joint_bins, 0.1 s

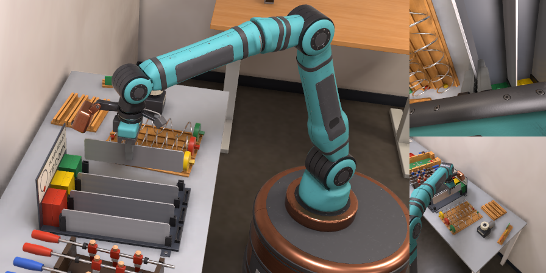R joints -47 17 84 0 79 35, 588 559 908, 0 0 -100, -19 98 0, 3. Base. Camera 51 1907 2013, 20 -79 -58, -95 -30 9

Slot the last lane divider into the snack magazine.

128 128 130 128 126 128 0 128 128 128
